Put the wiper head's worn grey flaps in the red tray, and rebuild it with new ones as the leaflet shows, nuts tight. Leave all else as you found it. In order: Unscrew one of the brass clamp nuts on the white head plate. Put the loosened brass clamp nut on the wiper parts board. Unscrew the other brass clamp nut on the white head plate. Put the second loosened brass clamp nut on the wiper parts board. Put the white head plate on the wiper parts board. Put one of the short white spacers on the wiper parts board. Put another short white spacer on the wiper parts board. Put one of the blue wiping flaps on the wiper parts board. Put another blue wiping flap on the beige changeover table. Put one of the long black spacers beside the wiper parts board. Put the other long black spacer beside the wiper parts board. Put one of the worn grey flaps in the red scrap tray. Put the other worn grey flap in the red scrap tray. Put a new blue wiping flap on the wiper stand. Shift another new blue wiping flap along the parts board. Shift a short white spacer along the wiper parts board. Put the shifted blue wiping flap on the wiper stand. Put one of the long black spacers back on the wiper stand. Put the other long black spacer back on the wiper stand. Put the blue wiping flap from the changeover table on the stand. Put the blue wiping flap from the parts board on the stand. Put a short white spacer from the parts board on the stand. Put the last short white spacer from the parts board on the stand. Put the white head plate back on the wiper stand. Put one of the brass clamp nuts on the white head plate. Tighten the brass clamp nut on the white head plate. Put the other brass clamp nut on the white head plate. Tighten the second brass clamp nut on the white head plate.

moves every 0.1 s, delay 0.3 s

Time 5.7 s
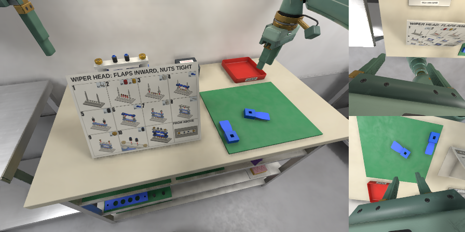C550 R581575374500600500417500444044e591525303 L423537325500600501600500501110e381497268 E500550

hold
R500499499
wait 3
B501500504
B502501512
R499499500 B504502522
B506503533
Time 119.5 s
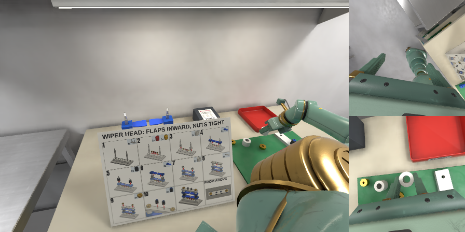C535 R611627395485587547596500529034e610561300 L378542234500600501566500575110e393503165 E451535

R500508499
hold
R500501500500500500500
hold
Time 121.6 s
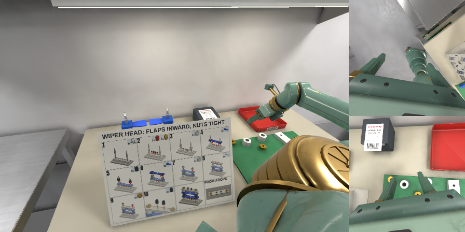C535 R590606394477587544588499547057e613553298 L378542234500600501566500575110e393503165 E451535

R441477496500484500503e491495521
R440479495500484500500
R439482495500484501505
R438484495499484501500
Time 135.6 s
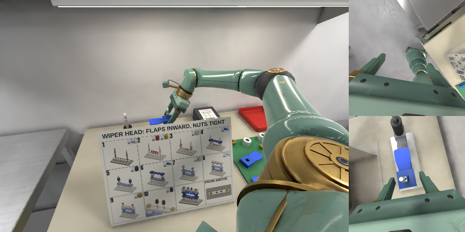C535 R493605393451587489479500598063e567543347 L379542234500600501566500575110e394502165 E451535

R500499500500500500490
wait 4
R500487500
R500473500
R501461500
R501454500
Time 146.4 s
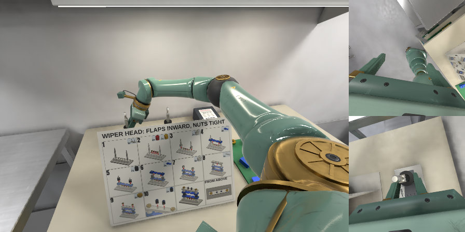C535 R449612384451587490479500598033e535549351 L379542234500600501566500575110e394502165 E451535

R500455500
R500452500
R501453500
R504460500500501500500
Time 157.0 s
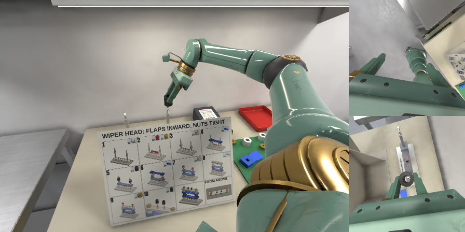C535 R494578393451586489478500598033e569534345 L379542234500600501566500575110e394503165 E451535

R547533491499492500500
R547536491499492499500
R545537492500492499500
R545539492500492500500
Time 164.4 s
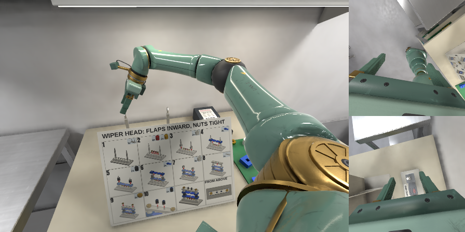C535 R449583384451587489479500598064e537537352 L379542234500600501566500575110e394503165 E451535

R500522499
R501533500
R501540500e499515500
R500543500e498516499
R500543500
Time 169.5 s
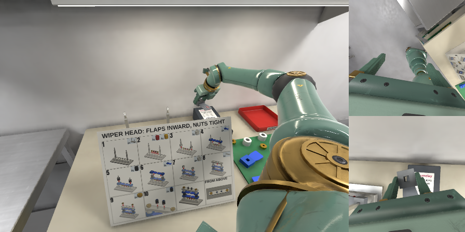C535 R536605432478587545590501543043e576544342 L379541234500600501566500575110e393502165 E451535

hold
hold
hold
hold
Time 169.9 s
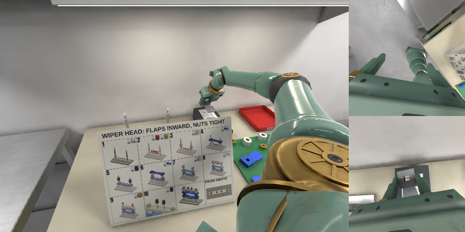C535 R543608436484587547595500532043e575545343 L379541234500600501566500575110e394502165 E451535

hold
R499500500
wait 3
B499499500
B496494498
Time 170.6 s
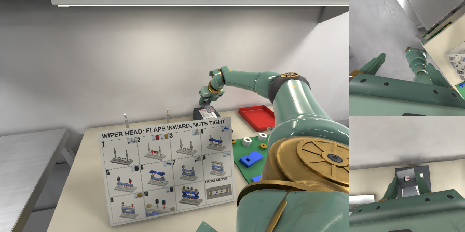C535 R543608436484587547594500533043e575545343 L379541234500600501566500575110e394502165 E451535

B492488495
B488483492
B485477489
B482473488
B479469486
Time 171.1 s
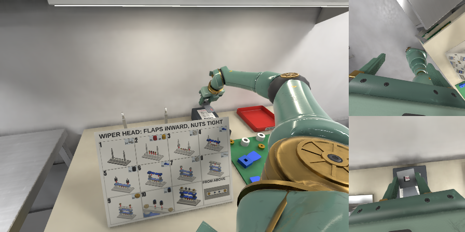C535 R543608436484587547595500533043e576545343 L379542234500600501566499575110e394502165 E451535

B477467485
B476466484
B476465484
B477466485
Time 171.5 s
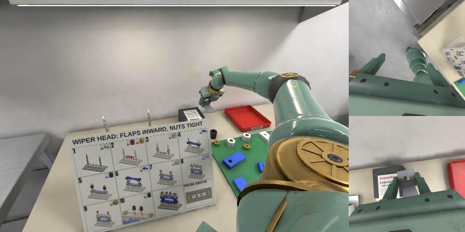C535 R543608436484587547595500533043e575545343 L379541234500600501566499575110e394502165 E451535

B478468486
B480471487
B484476489
B487481491
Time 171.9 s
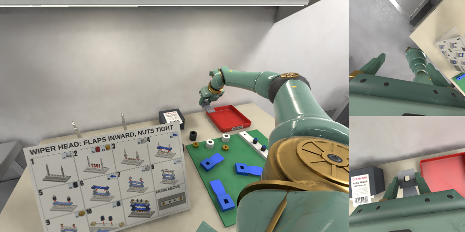C535 R543608436484587547594500533043e575545343 L379541234500600501566500575110e393502164 E451535

B491486494
B495493497
hold
hold
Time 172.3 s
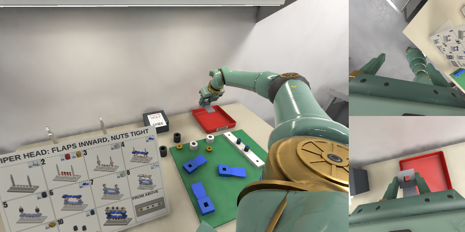C535 R543609436483587547594500533043e575545343 L379541234500600501566500575110e394502165 E451535

hold
hold
hold
R501510500
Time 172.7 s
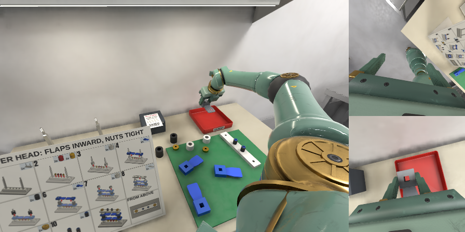C535 R543608436484587547594500533043e575545343 L379541234500600501566500575110e394502165 E451535

R501521500
R501524500
R501521500
R500512500
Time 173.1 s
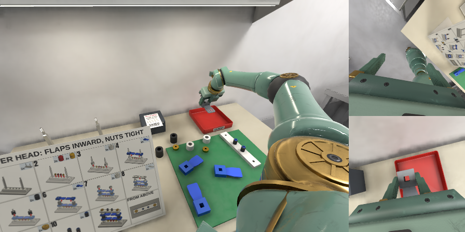C535 R543612436484587547594500533043e573546344 L379541234500600501566500575110e394502165 E451535

hold
R500499499
hold
hold
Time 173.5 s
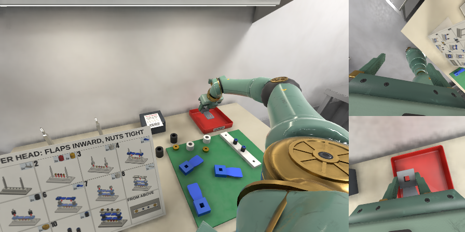C535 R543619436484587547594500533043e572548344 L379541234500600501566500575110e394502164 E451535

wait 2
R501499499
hold
R501499500
R501499500
hold
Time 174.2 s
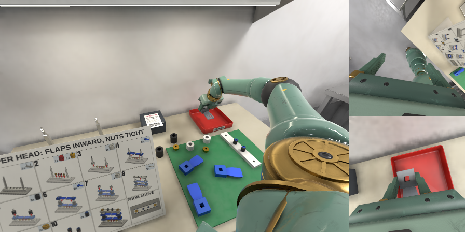C535 R543619436484587547594500533043e572548344 L379541234500600501566500575110e394502165 E451535

hold
R502511495
R503523492
R503531494
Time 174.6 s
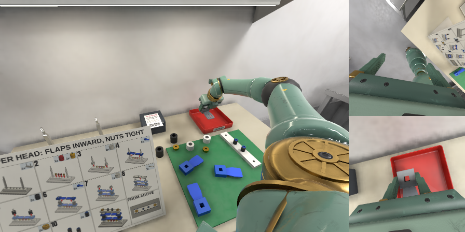C535 R543619436484587547594500533043e572548344 L379541234500600501566500575110e394502165 E451535

R502534497
R501529498
R500519499
R500508499
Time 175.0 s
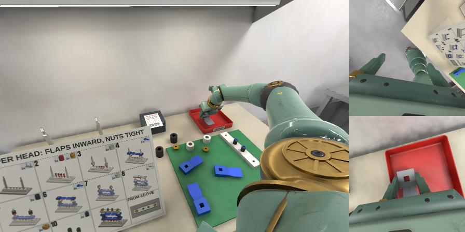C535 R544629434483587547594500533043e571551344 L379541234500600501566500575110e394502165 E451535

R500505499
hold
hold
R500505499499500500514
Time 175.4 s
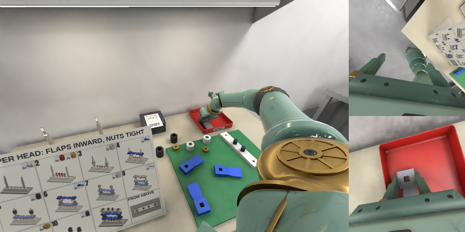C535 R545635434484586548594500533044e568555346 L379541234500600501566499575110e394502165 E451535

R500505499499500500510
hold
hold
hold
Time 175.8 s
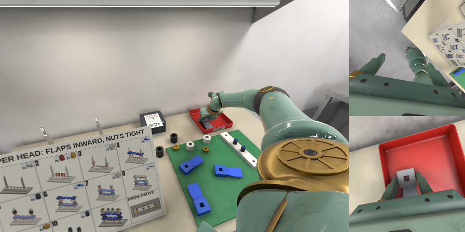C535 R544637433484587547594500533057e568555345 L379541234500600501566500575110e394502165 E451535

hold
hold
hold
R500488500
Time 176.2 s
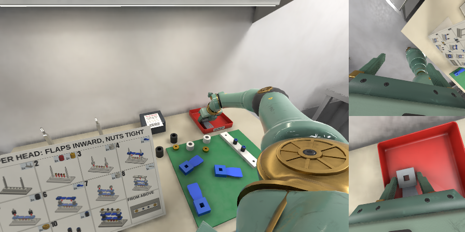C535 R544636433484587547594500533053e568555345 L379541234500600501566500575110e394502165 E451535

R499477499
R492473496501497500500
R482474491500493500500
R468474485500488500500
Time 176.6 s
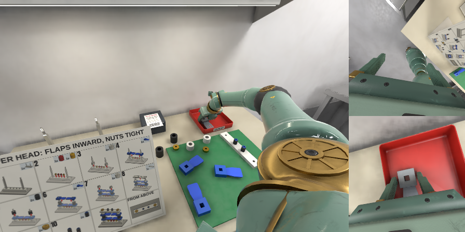C535 R544632433484587547594500533053e570552345 L379541234500600501566500575110e394502165 E451535

R457474479500484500500
R450475476500481500500
R448476475500481501505
R447477474499480501500
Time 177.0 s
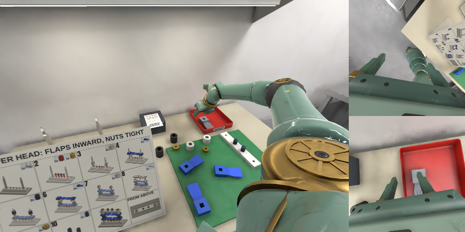C535 R534622429478587545589499545053e574548343 L379541234500600501566500575110e394502165 E451535

R447478474499480500500
R446479473500480500500e485494508
R447479473500480500500
R447478473500480501500
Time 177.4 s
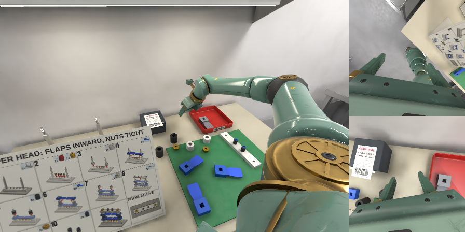C535 R511612418466587537573500568058e575546343 L379541234500600501566500575110e394502165 E451535

R448480472499480501504
R447480473499480500500
R448481473500480500500
R448481472500480500500
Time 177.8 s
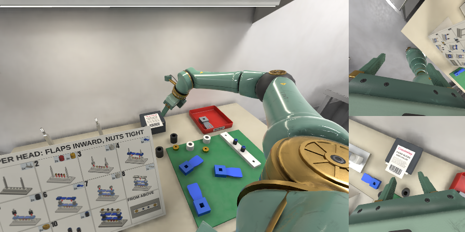C535 R488603407457586525549500587058e568544347 L379542234500600501566500575110e394503165 E451535

R448480473500480501500
R448481473500480501500e459491506
R448482472500481500505
R448482472500481500500
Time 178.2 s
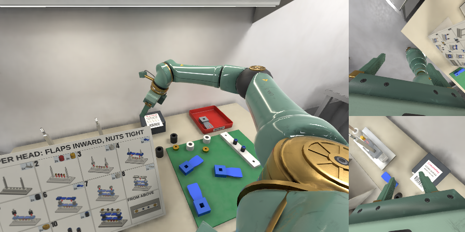C535 R465595395451587511521500598062e555542350 L379542234500600501566500575110e394503165 E451535

R449483473500480500500
R452484474500481501497
R455487475500483501500
R466493481500487500500
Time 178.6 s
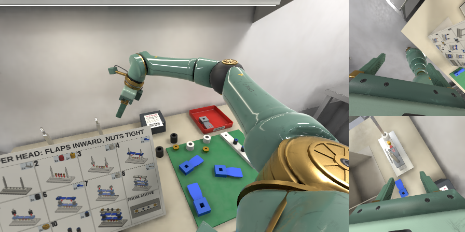C535 R439586382451587494488500599067e530538351 L379541234500600501566500575110e394502165 E451535

R477497487500491500500
R489499494
R497500498500499501500
hold
